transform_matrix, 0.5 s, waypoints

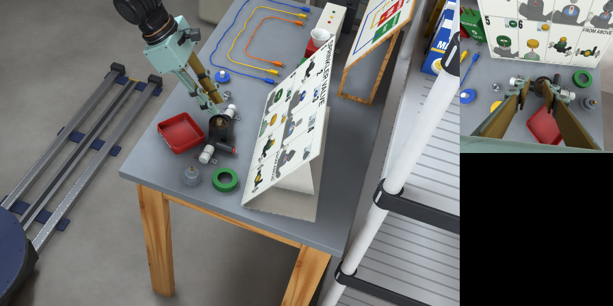R 778 458 112, 56 7 -83, 11 -99 -1, 35. Camera 1111 -443 1083, -18 60 -78, 93 36 6
matrix: 0.822 0.109 0.559 0.778 0.082 -0.994 0.072 0.458 0.564 -0.013 -0.826 0.112; gripper: 0.035

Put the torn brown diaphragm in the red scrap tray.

matrix: 0.824 0.082 0.560 0.802 0.067 -0.997 0.047 0.438 0.562 -0.002 -0.827 0.090
